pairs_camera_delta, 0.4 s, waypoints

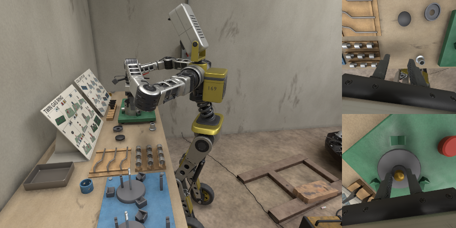R -291 -123 1534, -1 92 40, 98 8 -16, 33. L -191 -41 1013, -1 92 40, 9 -39 91, 42. Base. Camera 571, 1 -92 -40

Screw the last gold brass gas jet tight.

R: position x=+0 y=+0 z=+0 rotation rx=+0.1 ry=-45.7 rz=-20.2 | base forward=+0 left=+0 turn_left=+0.0
